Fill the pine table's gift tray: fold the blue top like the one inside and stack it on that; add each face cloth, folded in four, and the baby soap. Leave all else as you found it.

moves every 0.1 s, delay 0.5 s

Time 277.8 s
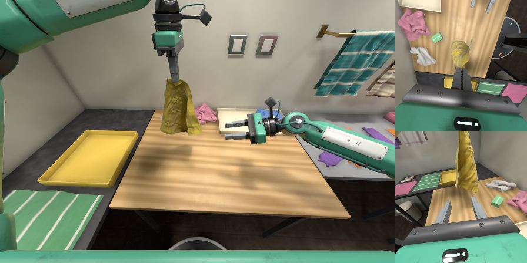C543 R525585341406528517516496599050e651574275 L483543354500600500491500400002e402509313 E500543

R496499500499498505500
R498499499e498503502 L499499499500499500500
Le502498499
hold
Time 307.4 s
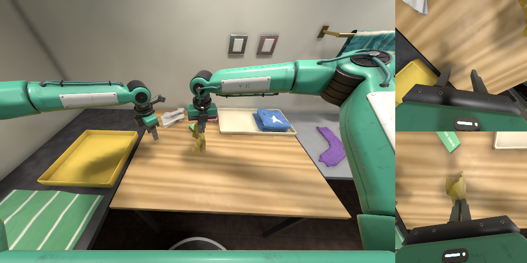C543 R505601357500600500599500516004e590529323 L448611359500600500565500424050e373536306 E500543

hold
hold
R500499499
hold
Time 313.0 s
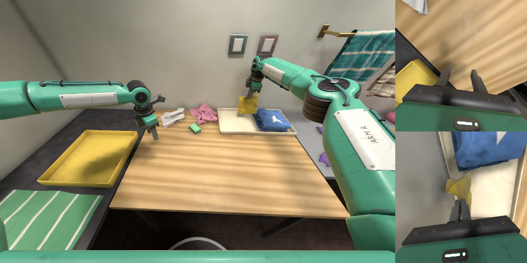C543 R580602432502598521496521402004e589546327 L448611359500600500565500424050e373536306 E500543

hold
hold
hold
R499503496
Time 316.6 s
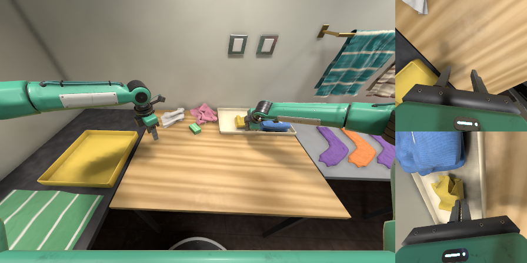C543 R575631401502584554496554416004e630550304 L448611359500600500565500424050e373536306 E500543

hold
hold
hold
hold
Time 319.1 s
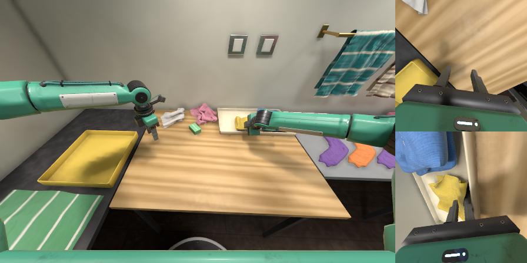C543 R575634398502579561496561421014e634556301 L448611359500600500565500424050e373536306 E500543

R500489492e502496497 Le503499502
R500488491499500500505
R499484491496500500500
R499480490494500500506
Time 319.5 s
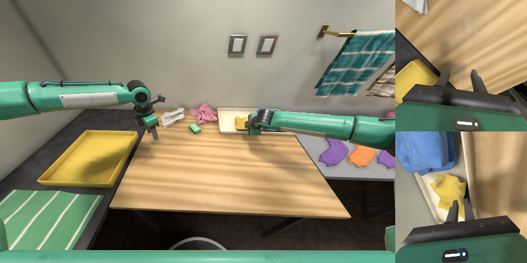C543 R575631396503579561496561421014e636557299 L448610359500600500565500424050e373537306 E500543

R499477489492500500500
R500477489492500500505
R499480491492500500500
R499486493493500500500
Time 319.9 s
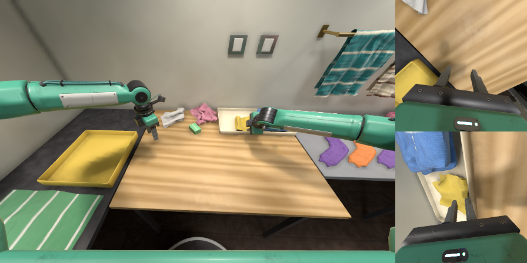C543 R575627392502580560496560420019e638555297 L448610359500600500565500424050e373536306 E500543

R499492496
hold
hold
L500500508502497499500
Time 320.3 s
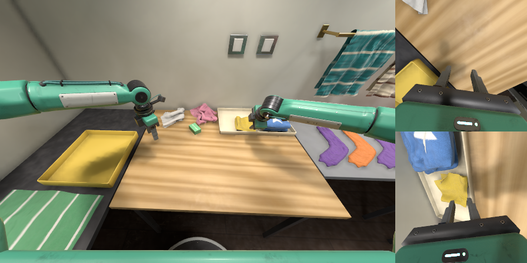C543 R575618389502585552496552415030e639550296 L448610359500600500565500424050e373536306 E500543

L499500519504495497497
L499501528505494496500
L499501534505493496500
L499501540505493497500e513505512
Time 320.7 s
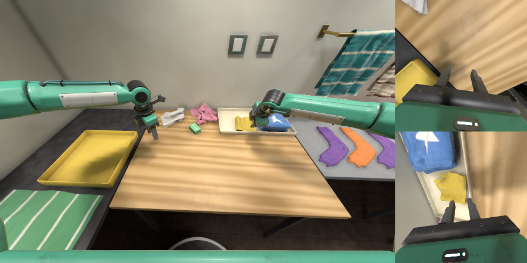C543 R574615387502588547496547412030e638548296 L448610359500600500565500424050e373536306 E500543

L499502544505494497500e516505514
L499502548506494497500e518509516
L499502550506493497496e521509517
L498503550505493497500e524510518
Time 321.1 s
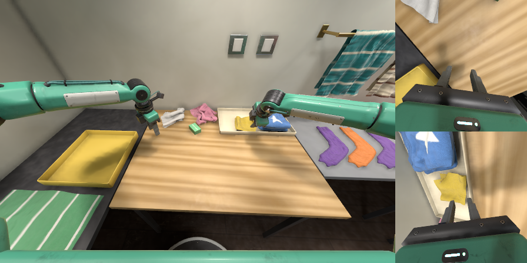C543 R574615387502588547496547412030e638548296 L448611368504600506571501430047e374538308 E500543

L499503549505494496500e524513517
R500499499 L499503546506494496500e524515517
L499503543506493497500e525515516
L499504538506493497500e523513513
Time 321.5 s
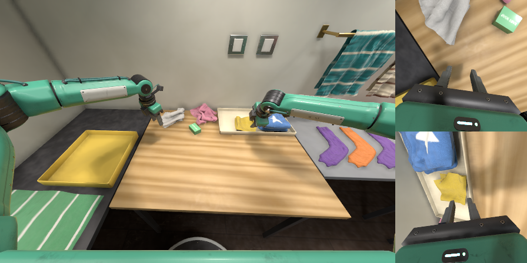C543 R574615387502588547496547412030e638548296 L447613389507599513578503437043e380541313 E500543

L499505532506494497497e521512512
L499507527505495497500
L500510523503497498500
L501515521502497499500
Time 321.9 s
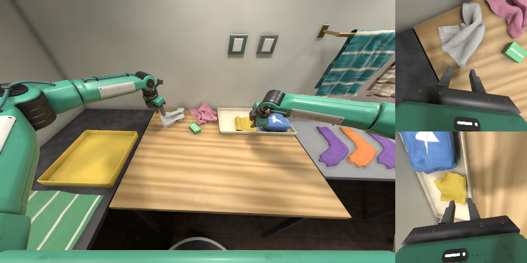C543 R574615387502588547496547412030e638548296 L447614410511597521584502445043e390545320 E500543

L501519520502497498500
L501520517502497498500
L500519515503497498497
L501514511
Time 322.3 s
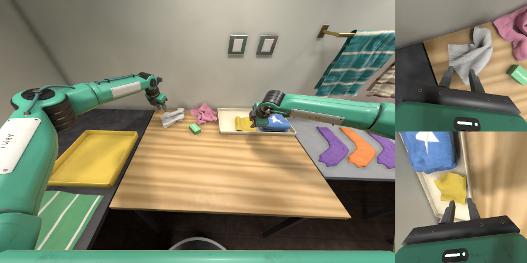C543 R574615387502588547496547412030e638548296 L447617423513595528588502452040e398551324 E500543

L501510507502498499500
L500505503
L499501500501499499500
hold
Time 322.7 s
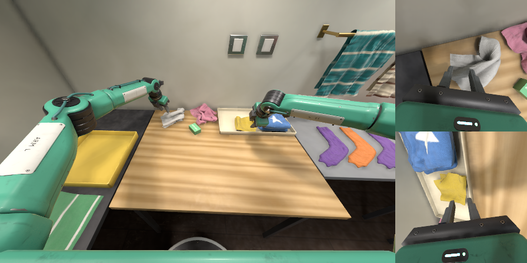C543 R574615387502588547496547412030e638548296 L448626433515594531590500456039e407558328 E500543

hold
L500499498
hold
L500500501
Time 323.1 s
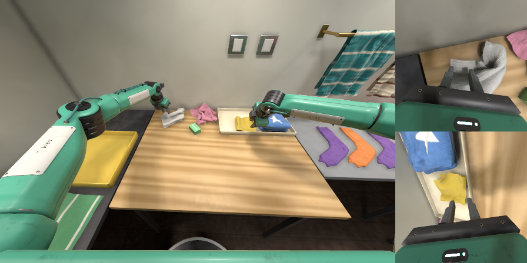C543 R574615387502588547496547412030e638548296 L448631436515593533591500459037e412563329 E500543

L502503505
L504507506
L504510506
L502511504
L500510500
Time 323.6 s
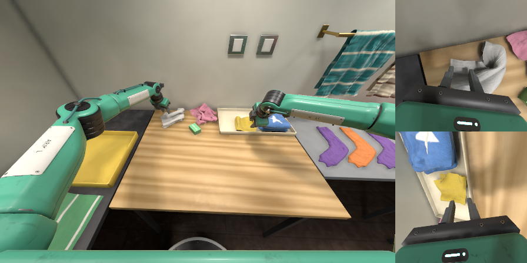C543 R574615387502588547496547412030e638548296 L448630436516593534591500459037e411563329 E500543

L499509498
L499507498
L500504498
hold
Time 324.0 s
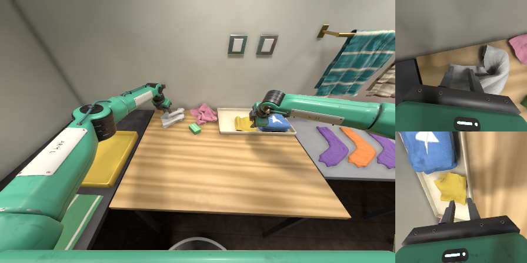C543 R574615387502588547496547412030e638548296 L450634439516593534591499459037e419567331 E500543

L500504497500500500491
L502504497
L503504496499500500490
L505504495
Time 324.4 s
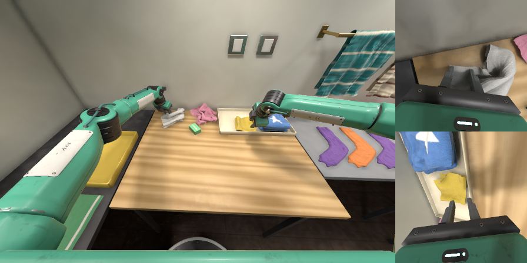C543 R574615387502588547496547412030e638548296 L450637440516593534591500459037e422570331 E500543

L505504495499500500492
L504504495
L504504495500500499495
L504504495
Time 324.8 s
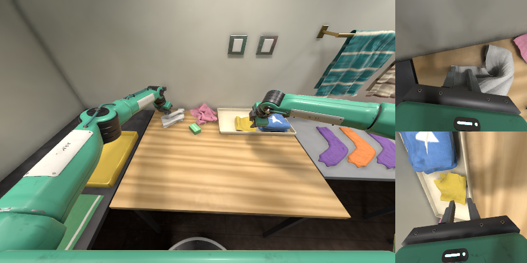C543 R574615387502588547496547412030e638549296 L450638440515593535591500459028e422570331 E500543

L504504496499500500495
L504504496
hold
hold
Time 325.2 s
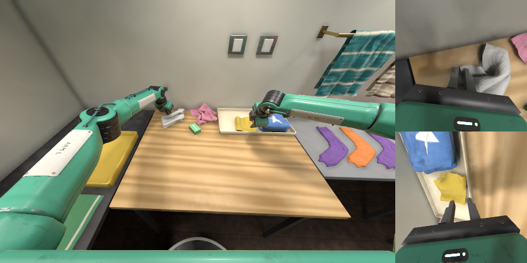C543 R574615387502588547496547412030e638549296 L451638439515593534591501459013e422569331 E500543

L501504497
hold
hold
L501498496e504498502
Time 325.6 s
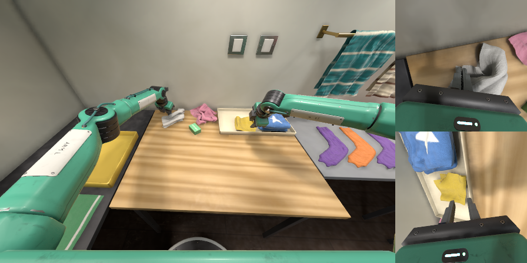C543 R574615387502588547496547412030e638548296 L453638439515593534591500459002e421569331 E500543

L501493496499499499500e502494501
L500485496499498499500
L499478495499497499500
L499474495
L499474495499498500500
L499473495498498500500
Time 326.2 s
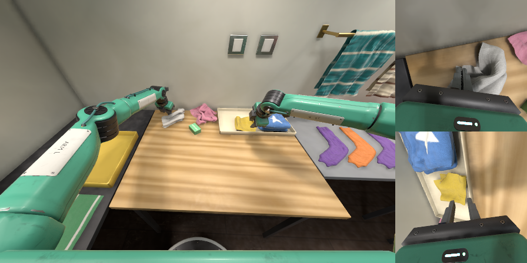C543 R574615387502588547496547412030e638548296 L453637438515593534591500459002e421568331 E500543

L500471495498498499500
L499471494499498499500
L499471494499497499500
L500471493498492499500e503484501
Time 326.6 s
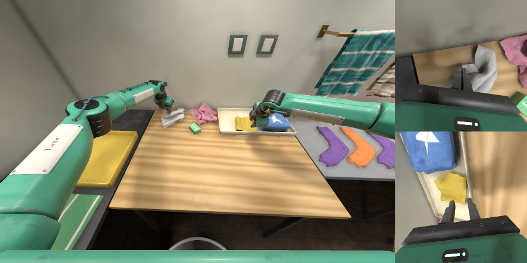C543 R574615387502588547496547412030e638548296 L453629437515593533593499462002e417562331 E500543

L500470491496488498500e504481500
L500468489496486497500e501481499
L500466488496486497500
L500464486496486497500
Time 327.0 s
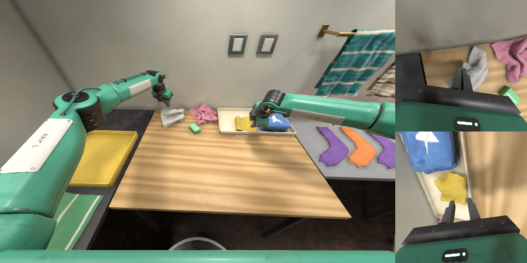C543 R574615387502588547496547412030e638548296 L453616435514594531594497466002e414556330 E500543

R499498499500500501500 L501463484496486497500
R499498498498499506500 L501463482496486497500
R498498498497497512503 L502464482496486497500e499479495
R496496497497496515500 L502465481496486497500e500479496
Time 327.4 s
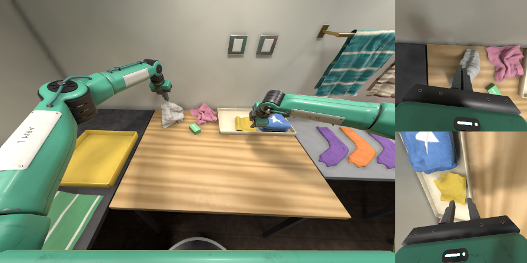C543 R574615387502588547496547412030e638548296 L453603432512595529598493483002e413547329 E500543

R495495495497496515500 L503466480495486497500e500481494
R492493493497497515500 L502468480496486497500
R491492492497497515503 L501471480496486497500
R489491491497496515500 L501474479496486497500
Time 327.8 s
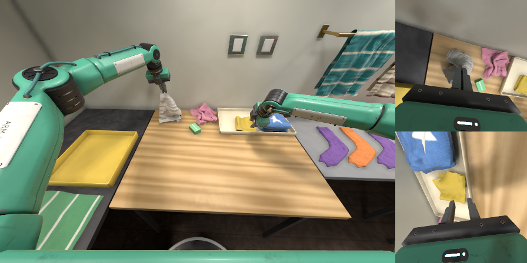C543 R574615387496589545494545411030e639549295 L454587425510596526599488505002e410538326 E500543

R488489491496496515500 L502478479496486497500
R487489490496496514500 L503481479496485498500
R486489490497496514503 L504484478495484498500
R486488489497496515500 L505484476496484498500e498486493
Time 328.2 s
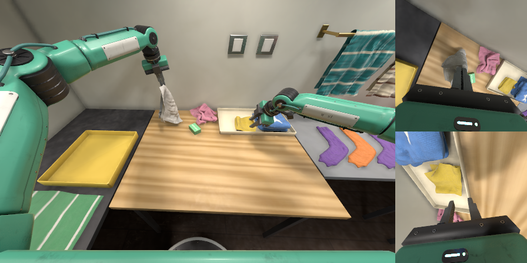C543 R572613385476588541490539409033e643552290 L455575418509597522596486525002e407528323 E500543

R485487488497497515500 L506485473496484498500
R485487487497497515500e502506498 L508484471496484498500
R484486488496496515503 L510485470496484498500
R484487488496496515500 L510487469496484498500
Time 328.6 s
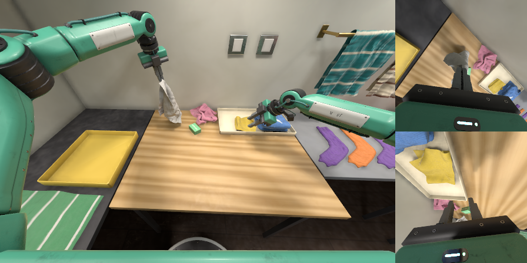C543 R566608381452581533487531406039e646555286 L456564409507598518586485549002e404522320 E500543

R485487488497496515500 L510488469495484498500e497488492
R485487488497496515500 L511488469495484498500e499487492
R485487488497496515503 L511488469496484498500e499488492
R486489489496496514500 L511489470496484498500
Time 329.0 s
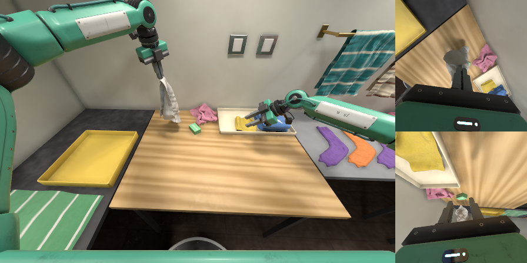C543 R560603376433570527486524404042e648558283 L460557397506599514571486569002e401516316 E500543

R487489490496496514500 L510489471496484498500
R488489491497497515500 L509490473496484498500
R488490491497497515503 L509491475496483498500
R490491492497496515500 L508493478495483498500
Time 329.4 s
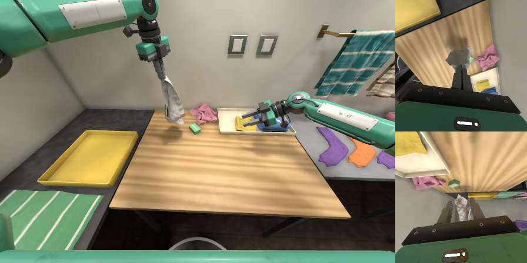C543 R554598372418554519487515402045e648563282 L465553384506599509552489585002e399510312 E500543

R492493493497496515500 L507494482495484498500
R493495494496496515500 L505495486496484498500e502492495
R494495496497497514500 L503496489497485498500
R497497497498498509500 L501497493498491499500
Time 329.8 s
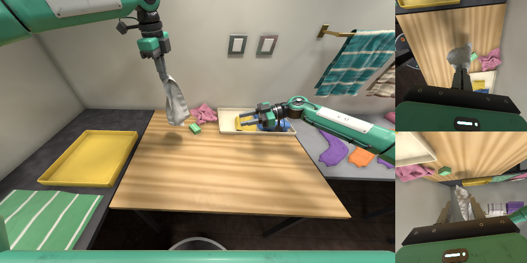C543 R548593368407535512490508401048e648568281 L469548372506600505529493596002e397505307 E500543

R499499498499499503503
hold
hold
hold
